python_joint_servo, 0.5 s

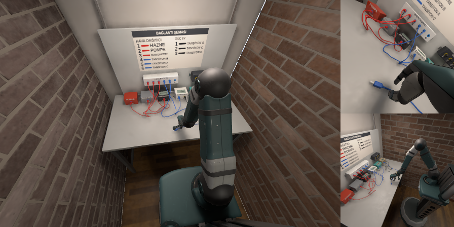R joints -2 34 133 -25 0, 507 27 60, 0 0 -100, 100 3 0, 10, tips 16 29 123, 16 63 124, 7 44 73. Torso joints 724. Base. Head -7 50. Camera 16 164 811, 64 -8 -77, -12 -99 0
arm.servo_j([-0.027, 0.599, 2.328, -0.428, -0.007])
arm.gripper.move(0.010)
arm.move_thumb(0.016, 0.029, 0.123)
arm.move_index(0.016, 0.063, 0.124)
arm.move_middle(0.007, 0.044, 0.073)
torso.move(0.724)
base.move(0.000, 0.000, 0.000)
head.move(-0.119, 0.874)

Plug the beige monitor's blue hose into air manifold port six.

arm.servo_j([-0.077, 0.665, 2.311, -0.485, -0.006])
arm.gripper.move(0.020)
arm.move_thumb(0.015, 0.022, 0.124)
arm.move_index(0.015, 0.071, 0.125)
arm.move_middle(0.006, 0.044, 0.074)
